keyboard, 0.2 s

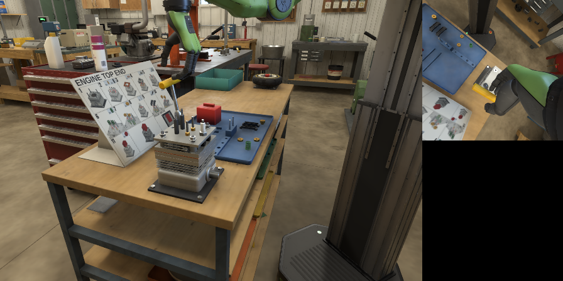R -103 115 711, -56 81 18, 76 59 -27, 32, tips 15 23 124, 21 70 125, 4 70 125, -12 72 122. Base. Camera 1240, 0 42 91, 100 1 0

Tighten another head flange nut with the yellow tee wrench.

> f12
